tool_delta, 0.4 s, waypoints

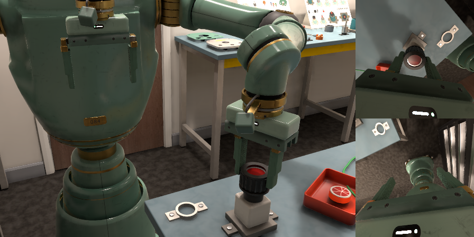R -151 214 658, 0 100 0, -96 0 -28, 110. L 135 339 507, 0 100 0, -73 0 68, 53. Camera 453, 0 42 91, 100 0 0

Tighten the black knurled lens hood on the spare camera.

R500500500 L499499500500500601490
